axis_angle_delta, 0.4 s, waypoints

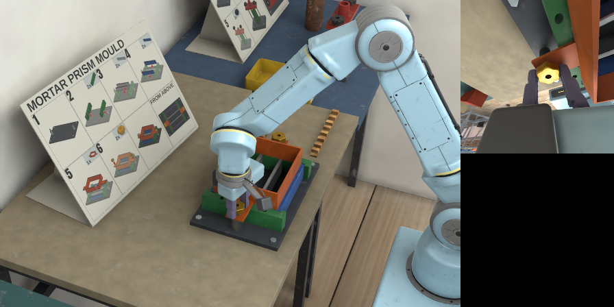R 496 125 875, -1 0 -100, -26 -96 0, 32. Camera 102 1130 1893, 29 -72 -63, -92 -39 2

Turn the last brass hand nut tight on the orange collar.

position: 1.0 -1.0 -0.1; rotation: -0.01 0.00 -1.00 50.5; gripper: 2.1
